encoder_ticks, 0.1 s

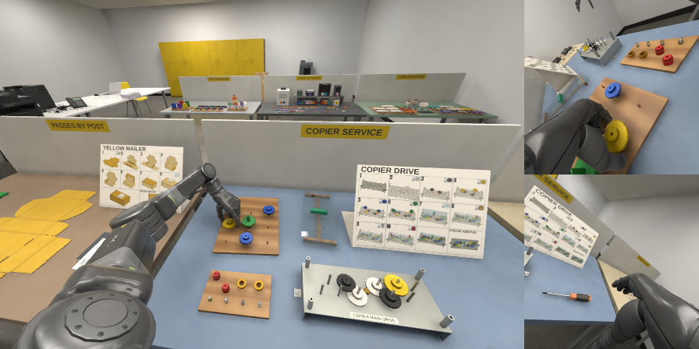R joints -31 63 45 131 57 -52 22, 405 -412 222, 42 2 -91, 91 5 42, 96, tips 15 -12 123, 21 106 124, 4 106 125, -13 107 122, -28 104 102. L joints 48 60 -38 48 103 -92 -101, 438 517 36, 0 0 -100, -18 98 0, 42, tips 15 -8 124, 15 -86 125, 6 -44 74, -10 -40 66, -21 -39 59. Torso joints 295. Base. Head 38 30. Camera 81 56 609, 66 53 -52, 62 -79 -2
1697,2762,2556,3538,2695,1456,2299,96,15,-12,123,21,106,124,4,106,125,-13,107,122,-28,104,102,2597,2728,1621,2595,3218,999,902,42,15,-8,124,15,-86,125,6,-44,74,-10,-40,66,-21,-39,59,295,0,0,2048,2480,2388

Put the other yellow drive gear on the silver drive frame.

1697,2762,2556,3538,2695,1456,2299,96,15,-12,123,21,106,124,4,106,125,-13,107,122,-28,104,102,2597,2728,1621,2595,3218,999,902,34,15,-13,124,15,-81,125,6,-44,74,-10,-40,66,-21,-39,59,295,0,0,2048,2480,2389
